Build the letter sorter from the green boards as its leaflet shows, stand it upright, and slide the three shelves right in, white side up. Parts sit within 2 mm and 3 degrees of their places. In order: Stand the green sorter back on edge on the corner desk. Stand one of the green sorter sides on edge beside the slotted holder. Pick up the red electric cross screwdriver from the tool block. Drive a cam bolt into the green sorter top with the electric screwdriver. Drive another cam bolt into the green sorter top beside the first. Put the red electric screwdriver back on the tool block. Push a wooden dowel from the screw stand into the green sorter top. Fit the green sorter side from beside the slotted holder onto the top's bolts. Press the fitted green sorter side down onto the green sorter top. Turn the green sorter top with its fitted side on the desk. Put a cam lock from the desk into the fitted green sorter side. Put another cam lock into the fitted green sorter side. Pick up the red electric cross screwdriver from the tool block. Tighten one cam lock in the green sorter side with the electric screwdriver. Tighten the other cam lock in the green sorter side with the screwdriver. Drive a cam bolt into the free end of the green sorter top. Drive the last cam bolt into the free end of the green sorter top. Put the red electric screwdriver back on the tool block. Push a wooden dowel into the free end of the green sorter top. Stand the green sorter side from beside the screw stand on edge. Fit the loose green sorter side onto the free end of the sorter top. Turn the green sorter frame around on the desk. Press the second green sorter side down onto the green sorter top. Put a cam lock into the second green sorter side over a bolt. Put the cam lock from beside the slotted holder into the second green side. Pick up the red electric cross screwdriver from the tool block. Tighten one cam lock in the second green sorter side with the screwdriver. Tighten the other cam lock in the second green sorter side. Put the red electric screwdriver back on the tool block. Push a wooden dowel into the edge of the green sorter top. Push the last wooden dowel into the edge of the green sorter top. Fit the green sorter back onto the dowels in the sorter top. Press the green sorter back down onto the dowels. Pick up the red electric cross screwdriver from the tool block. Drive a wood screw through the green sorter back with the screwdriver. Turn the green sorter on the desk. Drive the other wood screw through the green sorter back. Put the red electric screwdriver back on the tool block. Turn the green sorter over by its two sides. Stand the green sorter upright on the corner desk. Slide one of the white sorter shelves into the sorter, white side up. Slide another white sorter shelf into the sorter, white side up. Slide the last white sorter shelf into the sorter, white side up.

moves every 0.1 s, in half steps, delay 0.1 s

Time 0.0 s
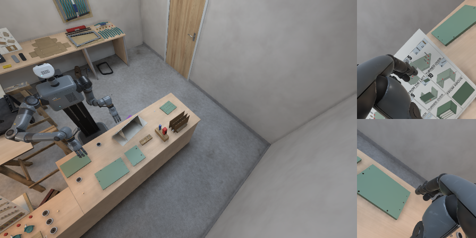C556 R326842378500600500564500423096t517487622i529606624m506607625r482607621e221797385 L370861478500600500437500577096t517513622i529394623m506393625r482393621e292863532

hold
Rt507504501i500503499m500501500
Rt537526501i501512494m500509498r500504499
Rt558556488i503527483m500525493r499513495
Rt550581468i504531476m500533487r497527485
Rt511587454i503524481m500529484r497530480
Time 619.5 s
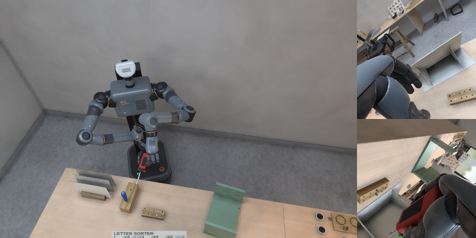C550 R429889478480518404593533487035t517521623i526572625m506574625r486566621e341841498 L450820450501600499491501600040t517482624i526425625m506425624r485424621e502819529

R518606540490480515500e543552509 L468484488500504500500
R518606540491480513500e546548511 L474486490500504500500
R519608539491482513500e544554517 L477488493
R518600534491482510500e542554522 L483492495501502501500
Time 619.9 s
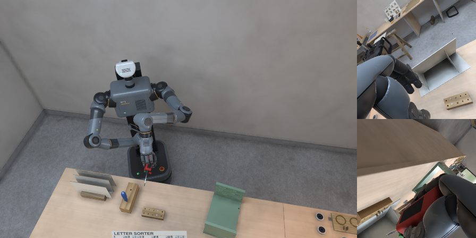C550 R433910486491509401591542496035t517521623i526572625m506574625r486566621e348850500 L444817448501600500494500600040t517482624i526425625m506425624r485424621e498817526

R515590532492484509500e537548522 L486494495
R510568525495488509500e528536520 L488494495500502500500
R508546518498492506500e519522514 L489494498
R505522510499494504500
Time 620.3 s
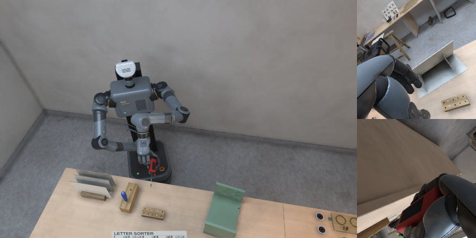C550 R437931492503502400587549503035t517521623i526572625m506574625r486566621e358861506 L440815446500600501495499600040t517482624i526425625m506425624r485424621e495815524

R500506503
hold
hold
hold
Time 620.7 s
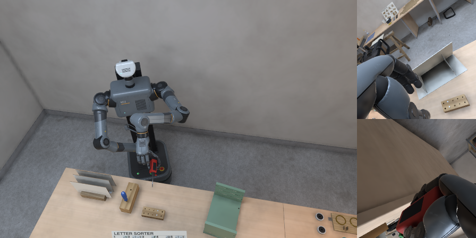C550 R438933493505501400586550505035t517521623i526572625m506574625r486566621e358861506 L440815446500600500495500600040t517482624i526425625m506425624r485424621e494815524

B500500503
B500500509
B500500518
B500500526
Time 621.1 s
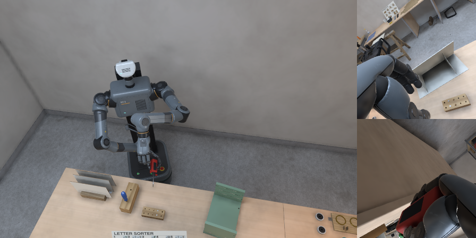C550 R440932494507501400586550507035t517521623i526572625m506574625r486566621e360861505 L443815447501600501493500600040t517482624i526425625m506425624r485424621e496815527

R503500503 L504500501 B500500533
B500500540
R501498501 B500500547
L500498503 B500500553
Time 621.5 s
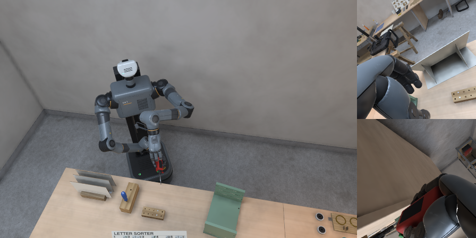C550 R453933499519501402585550517035t517521623i526572625m506574625r486566621e372862500 L461815453500600501481500598040t517482624i526425625m506425624r485424621e504815538

R501498501 B500500558
L503498503 B500500563
B500500568
B500500573
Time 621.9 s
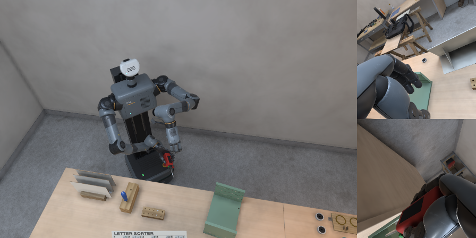C550 R472933510537502407580550533035t517521623i526572625m506574625r486566621e392862496 L489815466500600501463500593040t517482624i526425625m506425624r485424621e515815559

B500500575
B500500579
Rt506543482m500479492 B500500581
B500500584
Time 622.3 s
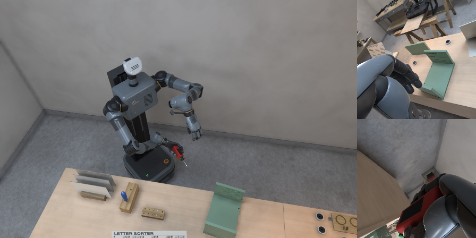C550 R491933529558502419570550551035t517521623i526572625m506574625r486566621e417862496 L518815490500600501442499581040t517482624i526425625m506425624r485424621e521815586

R500498503 B500500583
B500500584
B500500583
B500500581
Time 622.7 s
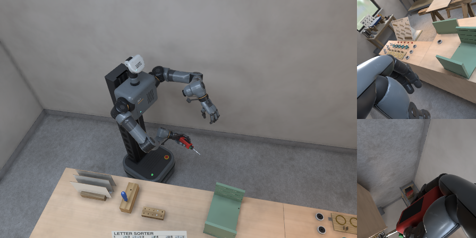C550 R506933553577502436555550567035t517521623i526572625m506574625r486566621e442862503 L542815523500600501423499564040t517482624i526425625m506425624r485424621e521815616

B500500579
B500500575
B500500572
R499498499 B500500567
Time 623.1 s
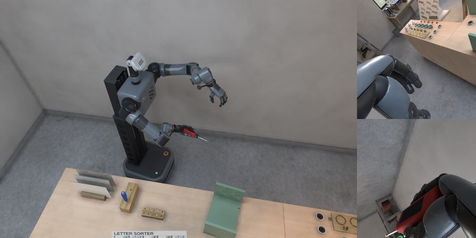C550 R514933578589502455538550578035t517521623i526572625m506574625r486566621e464862514 L556815557500600500411500545040t517482624i526425625m506425624r485424621e514815642

B500500562
B500500556
B500500551
B500500545
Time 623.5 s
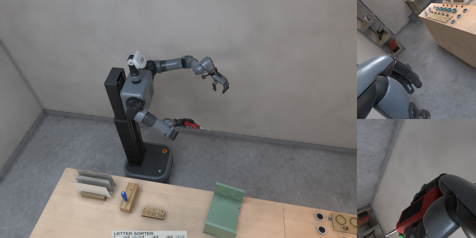C550 R516933596595501470525550583035t517521623i526572625m506574625r486566621e475862523 L561815581500600500405500530040t517482624i526425625m506425624r485424621e507815657

L499500499 B500500537
B500500530
R500498497 L498500496 B500500523
B500500515
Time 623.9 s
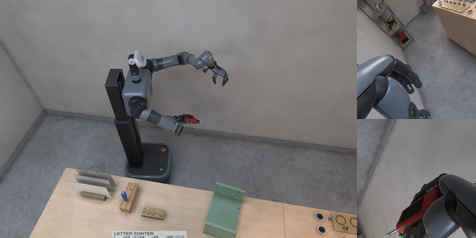C550 R516933608598501480516550585035t517521623i526572625m506574625r486566621e484862532 L562815598500600500402500520040t517482624i526425625m506425624r485424621e500815669

R500498497 L498498496 B500500507
B501500502
B505500500
B511500500
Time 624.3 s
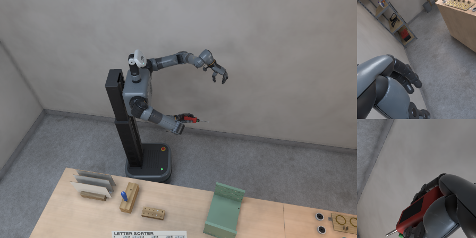C550 R517932610598501483514550585035t517521623i526572625m506574625r486566621e487861534 L563815601500600501402500517040t517482624i526425625m506425624r485424621e499815672

B516500499
B521500500
B526500500
R500500500 B532500500
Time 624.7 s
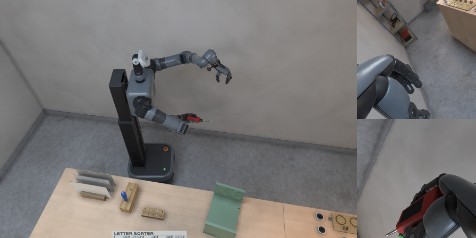C550 R524932610598501483514550585035t517521623i526572625m506574625r486566621e493861534 L570815601500600500402500517040t517482624i526425625m506425624r485424621e505815672

B537500500
B541500501
B545500501
B549500501
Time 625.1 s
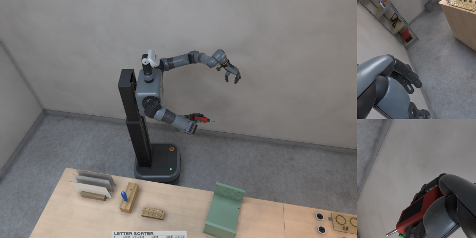C550 R541933609598501483514550585035t517521623i526572625m506574625r486566621e509862534 L587815601500600501401500517040t517482624i526425625m506425624r485424621e520815671

B553500501
B557500501
B559500501
B562500501
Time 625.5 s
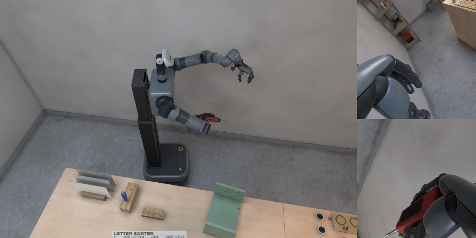C550 R568933609599501483514550585035t517521623i526572625m506574625r486566621e539862534 L614815601500600501401500517040t517482624i526425625m506425624r485424621e550815671

B564500501
B566500502
B568501502
B569501502
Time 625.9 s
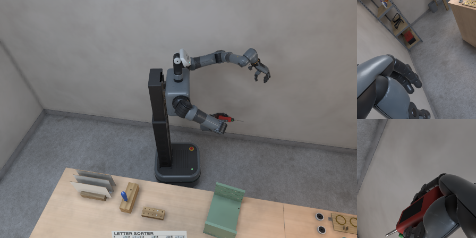C550 R597933610599501484513550585035t517521623i526572625m506574625r486566621e568862534 L644815601500600501401500516040t517482624i526425625m506425624r485424621e578815672

B570500500
L500500500 B571500499
B570500500
B570500501
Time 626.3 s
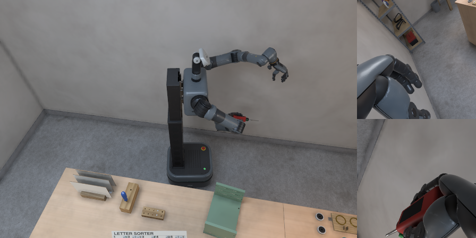C550 R625933610599501484513550585035t517521623i526572625m506574625r486566621e592862534 L671815602500600500401500516040t517482624i526425625m506425624r485424621e602815671

B568500501
B568500501
B566500502
B564500502
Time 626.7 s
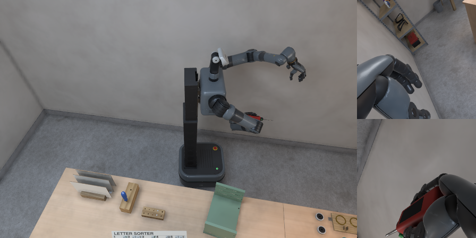C550 R655933610599501484513550585035t517521623i526572625m506574625r486566621e622862534 L701815602500600500401500516040t517482624i526425625m506425624r485424621e632815671

B561500501
B559500501
B555500501
B552500501
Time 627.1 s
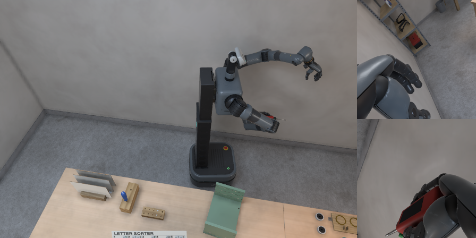C550 R685933610599502484513550585035t517521623i526572625m506574625r486566621e656862534 L731815602500600500401499515040t517482624i526425625m506425624r485424621e665815672

B548500501
B544500501
B539500501
B534500501
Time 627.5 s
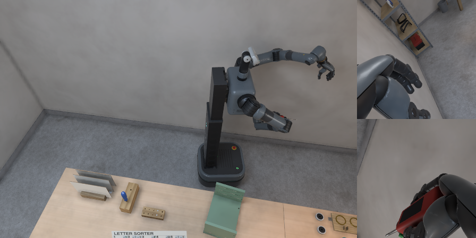C550 R704933610599502485512550585035t517521623i526572625m506574625r486566621e676862534 L751815603499600500401499515040t517482624i526425625m506425624r485424621e685815672

B530500500
B525500500
B520500500
B514500500
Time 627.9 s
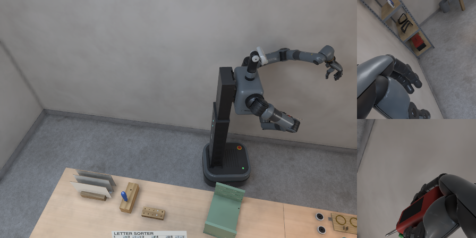C550 R715933610599502485512550585035t517521623i526572625m506574625r486566621e685862535 L761815603499600500401499515040t517482624i526425625m506425624r485424621e694815672

B509500500
hold
B501500498
B500500492
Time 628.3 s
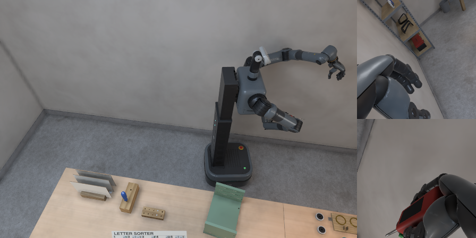C550 R718933610599501485512550585035t517521623i526572625m506574625r486566621e689862534 L764815603500600500401499515040t517482624i526425625m506425624r485424621e698815672

B500500485
B500500477
B500500471
R500498497 L498500496 B500500466
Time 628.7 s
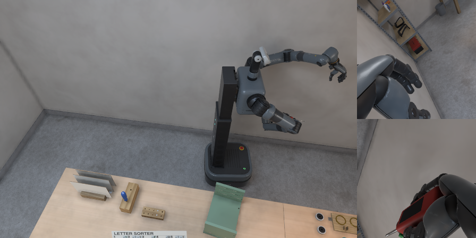C550 R718933605598501480517550585035t517521623i526572625m506574625r486566621e687862531 L765815595500600500402500520040t517482624i526425625m506425624r485424621e701815668

B500500461
B500500455
B500500449
Rt505543483i497468488m500478491r499499499 B500500444
